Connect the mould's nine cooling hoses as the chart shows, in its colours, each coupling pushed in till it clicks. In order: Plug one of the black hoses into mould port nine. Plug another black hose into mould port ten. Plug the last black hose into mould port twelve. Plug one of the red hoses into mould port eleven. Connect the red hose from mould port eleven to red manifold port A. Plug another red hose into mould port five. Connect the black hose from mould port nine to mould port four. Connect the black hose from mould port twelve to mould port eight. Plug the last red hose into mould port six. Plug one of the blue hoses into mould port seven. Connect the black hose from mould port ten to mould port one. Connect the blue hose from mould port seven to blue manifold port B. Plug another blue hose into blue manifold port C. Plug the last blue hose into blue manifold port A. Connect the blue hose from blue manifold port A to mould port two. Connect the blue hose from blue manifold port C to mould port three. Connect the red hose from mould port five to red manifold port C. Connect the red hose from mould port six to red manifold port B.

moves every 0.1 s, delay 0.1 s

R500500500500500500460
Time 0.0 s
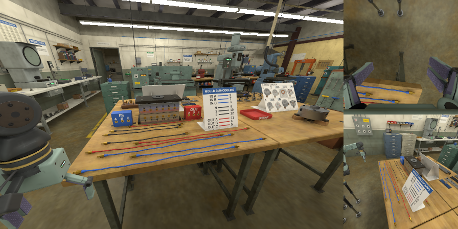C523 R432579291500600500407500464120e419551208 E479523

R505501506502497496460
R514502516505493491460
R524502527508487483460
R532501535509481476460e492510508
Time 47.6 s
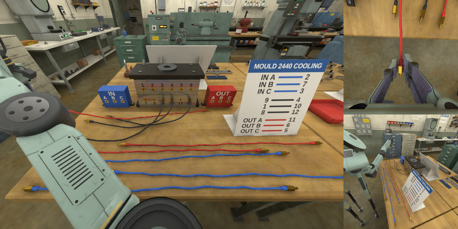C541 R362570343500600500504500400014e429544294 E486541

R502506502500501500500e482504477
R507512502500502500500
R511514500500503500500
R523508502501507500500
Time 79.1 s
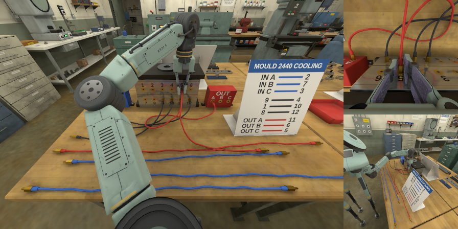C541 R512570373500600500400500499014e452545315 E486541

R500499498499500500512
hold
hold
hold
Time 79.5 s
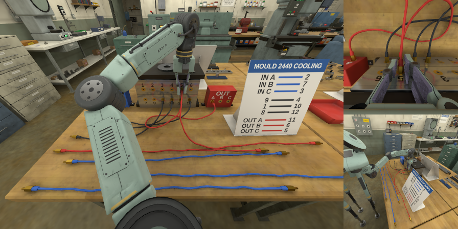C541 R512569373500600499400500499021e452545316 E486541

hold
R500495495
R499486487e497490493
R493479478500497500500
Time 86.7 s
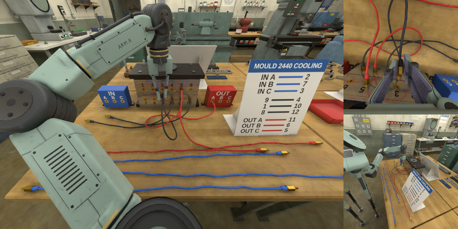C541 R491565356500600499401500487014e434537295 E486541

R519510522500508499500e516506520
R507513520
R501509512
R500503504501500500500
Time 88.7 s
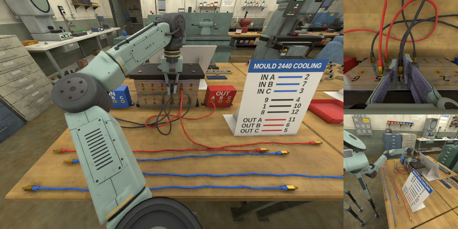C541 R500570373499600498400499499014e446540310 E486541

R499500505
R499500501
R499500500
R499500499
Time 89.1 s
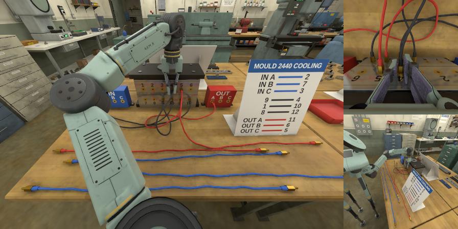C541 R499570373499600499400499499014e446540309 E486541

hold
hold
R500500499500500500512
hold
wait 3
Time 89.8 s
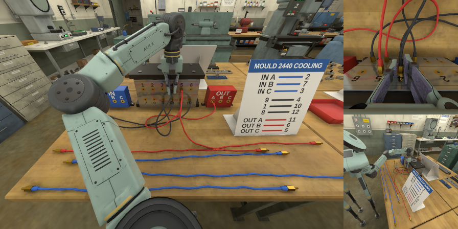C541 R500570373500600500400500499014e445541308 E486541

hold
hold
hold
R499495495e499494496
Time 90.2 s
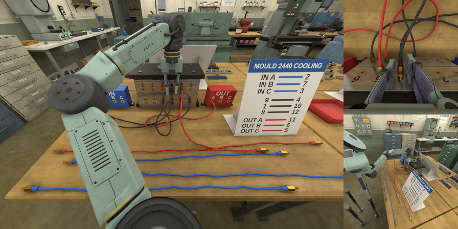C541 R499570373500600500400500499026e445541308 E486541

R499486487e498489492
R493479479500497500500e493487485
R483478475501491501500
R472486479501487501500
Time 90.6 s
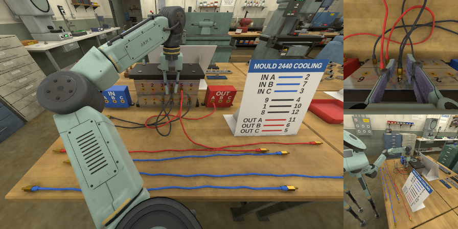C541 R498565368499600500400499497026e443537304 E486541

R464498487501484501500
R460508494501481501500e478501476
R459512497501480501500e479502476
R460511497501481501500e482503478
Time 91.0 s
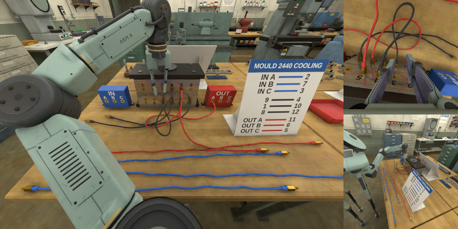C541 R484563361497600502403498474026e434535294 E486541

R460512497502482501500e483504478
R459512497502481502500e484503478
R459511497502481502500e486503480
R460511497502481501500e487503480
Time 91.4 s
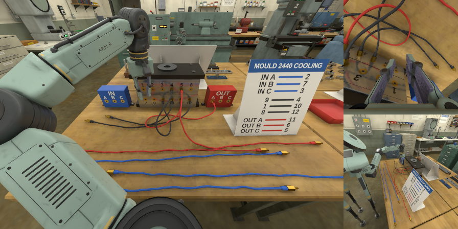C541 R467568360495600504414498448026e427537284 E486541

R459512497502481501500e488504480
R460511497501481502500e490504482
R459511497502481502500e491503483
R461511497502482501500e492503484
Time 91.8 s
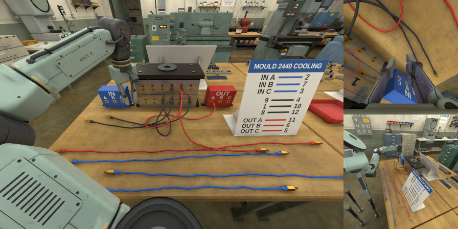C541 R449573358492600504433498426026e421539276 E486541

R460512496502481501500e493504485
R460512497502481502500e494504487
R460514497502482502500e494504488
R470517497501486501500
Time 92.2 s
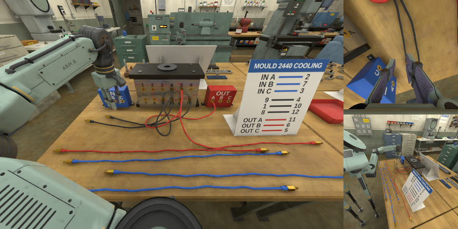C541 R432578357489599505456499410026e418540269 E486541

R482522498501491501500
R493519500
R498510500
hold
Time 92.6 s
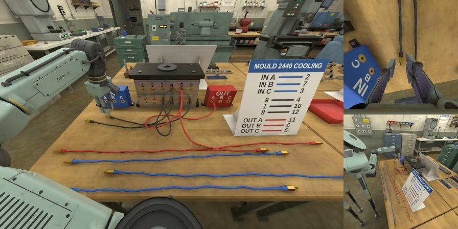C541 R423586356487599504469500405026e416544266 E486541

hold
R500508500
R500516499
R500521499
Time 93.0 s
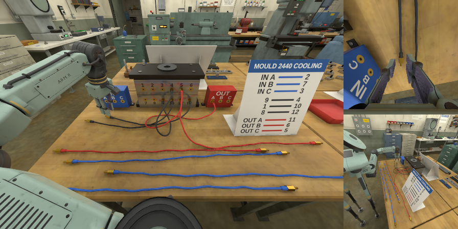C541 R423588356487599505469500405026e415545266 E486541

R500521500e497506499
R500517500
R500512500
R500507500
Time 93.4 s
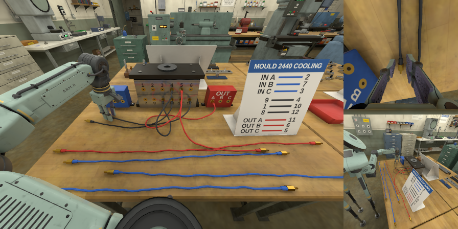C541 R423596356487599504469500405026e414548265 E486541

R500504500500500500474
hold
hold
hold
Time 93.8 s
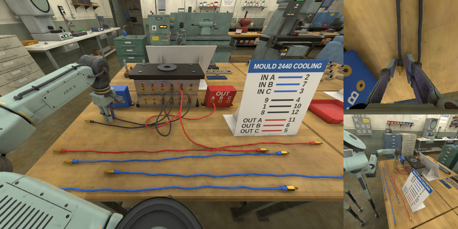C541 R423597356487599504469500405022e413548266 E486541

hold
hold
hold
hold
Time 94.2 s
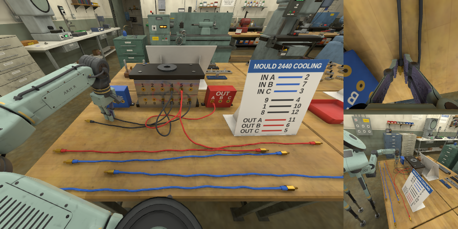C541 R423597356487599504469500405014e413548265 E486541

hold
hold
R500491501
R501477501
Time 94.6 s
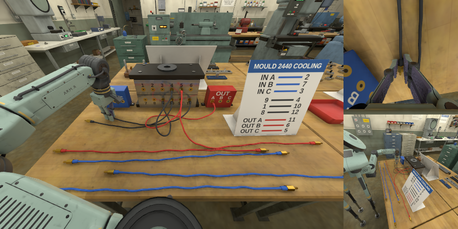C541 R423597356487599504469500405013e413548265 E486541

R506462500500504500500
R512457500500508500500e509481503
R519466501500513500500e509483504
R525477502500517500500
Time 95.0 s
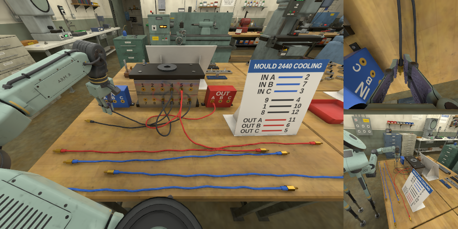C541 R425584356487599505464500407013e416543266 E486541

R528487501500519501500
R529490501501519500500
R528491502500519500500
R528491502500519500500
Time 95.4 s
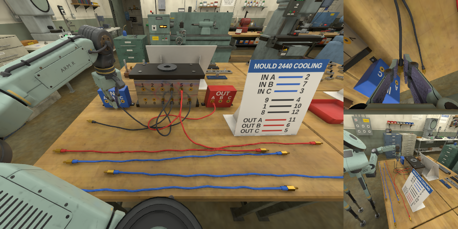C541 R437576357488599509441501420013e418541268 E486541

R528491501500519500500e503497506
R528491501500519500500e504497506
R529491501500519500500e504498509
R528492501500518500500e503501509
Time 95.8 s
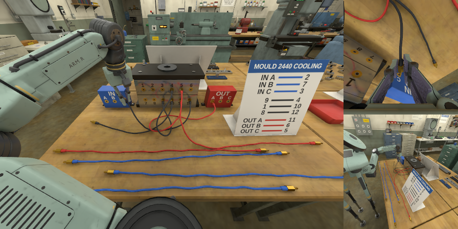C541 R449572357491599513420500440013e419540271 E486541

R528491501501519499500e504500510
R529491501501519499500
R528491502500519500500
R527492502500519501500
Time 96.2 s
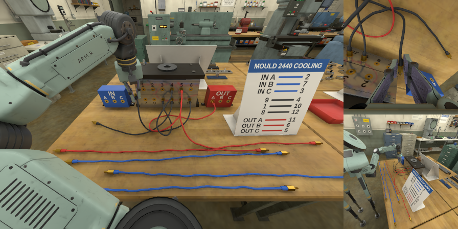C541 R461568358495599516406501465013e421540276 E486541

R528495503500518500500
R526500504501517500500
R519512507500513500500e502506511
R513523509500509500500e500510510
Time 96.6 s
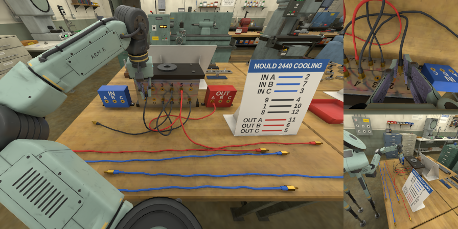C541 R473566359499599517400500491013e423541282 E486541

R507530511e497514508
R502531511e496515506
R500529509e496514505
R500524508e497512504
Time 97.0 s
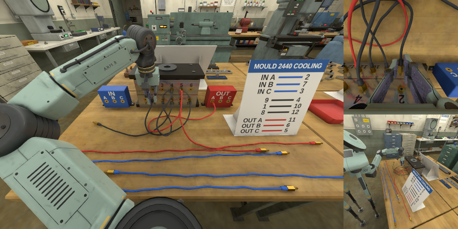C541 R476578363500599517400500499013e423546286 E486541

R500515505e498507502
hold
hold
R500499500500501500500
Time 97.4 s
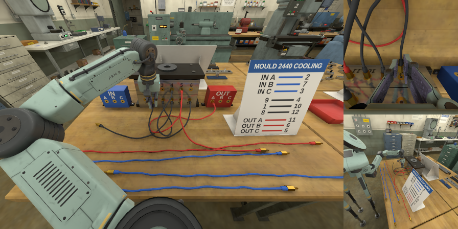C541 R476585366500599517400500499013e422549287 E486541

hold
R500500500500500500500
hold
R499501503500498500500
R498502506500497500500
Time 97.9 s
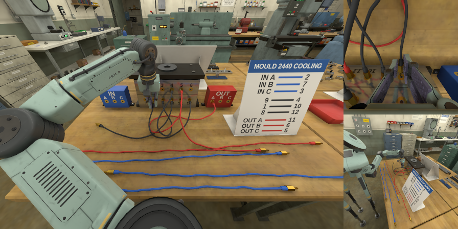C541 R476585366500599517400500500013e422549287 E486541

R499502508
R500500509
R500499509
R500499509
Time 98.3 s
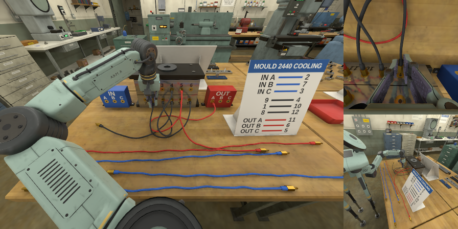C541 R476585369500599517400500497013e423550289 E486541

R500499510
R500499511
R500499511
R500499512
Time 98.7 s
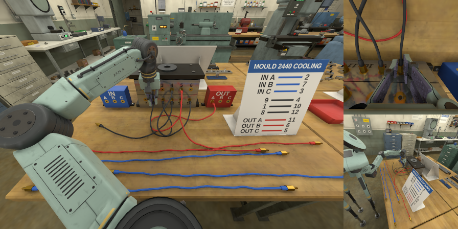C541 R476585372500599515400500497013e425550292 E486541

hold
hold
R500499504
R500499500
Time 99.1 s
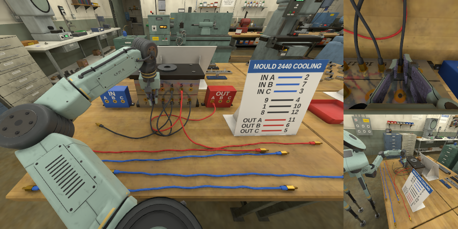C541 R476585373500599517400501497013e425550292 E486541

R500499499
R500499498500500501500
hold
R500499498
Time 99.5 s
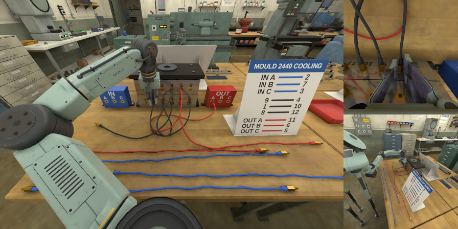C541 R476585372500598517400500497013e425550292 E486541

hold
hold
R500499498500500500513
hold
hold
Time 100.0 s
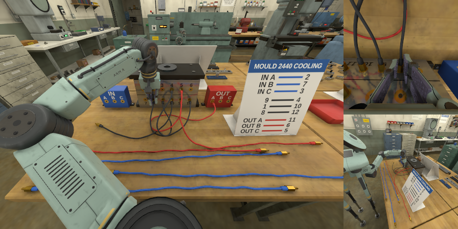C541 R476585372499598518400500497014e424550292 E486541

hold
hold
hold
R500494497e501494497
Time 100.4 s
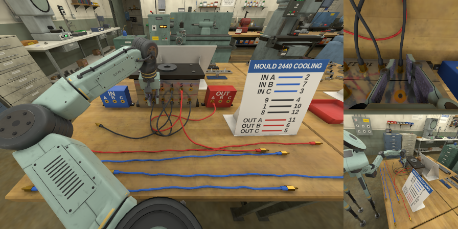C541 R476585372499598518400500497026e424550291 E486541

R500484492e501489494
R500471486e501485490
R499460480500499500500e502481488
R492461475499495500500e499482482
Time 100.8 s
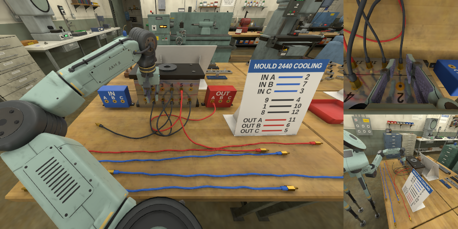C541 R476576368499598518400500497026e425546289 E486541

R480470471499489499500e493486475
R471486472498485498500e488493470
R466497475498482498500
R466505477498481498500
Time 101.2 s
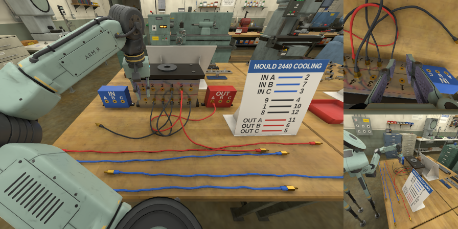C541 R467565356498599516402501480026e422540279 E486541

R466508478498481498500
R465508478497482498500e490503470
R465507478497481498500
R466507478498481499500
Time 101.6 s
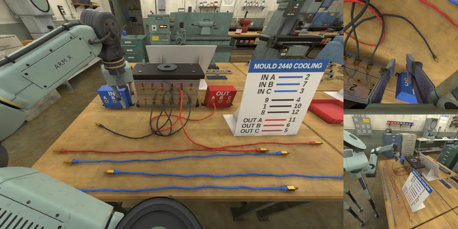C541 R452568346497599513411503454026e416542266 E486541

R466507477498481499500
R466507477498482498500e494503470
R465507478498481498500e496502471
R466507478498481499500e497503473
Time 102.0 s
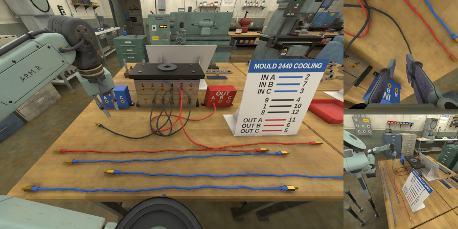C541 R437571337497599509428504431026e413544253 E486541

R465508478498481499500e498504474
R465507477498481499500e499503474
R466507478498482498500e500503476
R466507478498482498500
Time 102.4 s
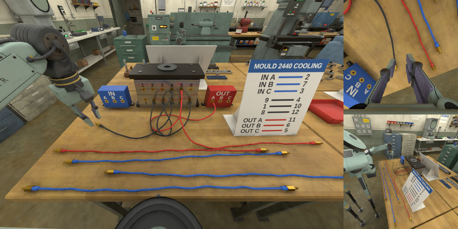C541 R423574327497600506450503413026e412545241 E486541

R466507478498481499500
R466507478498481499500
R466507478498482499500e502502482
R466508478498482499500e502501483
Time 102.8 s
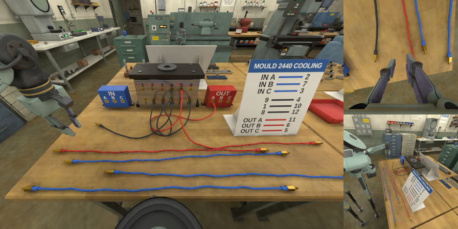C541 R408577317498600503476502403026e412547232 E486541

R468509479498482499500e502502485
R473514483499485499500e501505487
R484520490499491499500
R494518496
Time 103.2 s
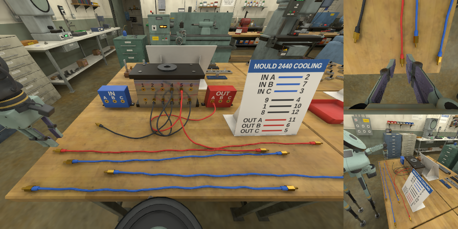C541 R395583309500600500499500400026e413549225 E486541

R499510499
hold
hold
R500508500
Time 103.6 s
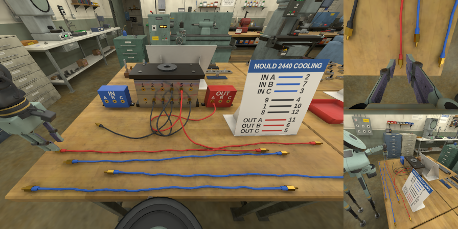C541 R395587309500600500501500400026e413551224 E486541

R500516500
R500521500
R501520500
R501517500
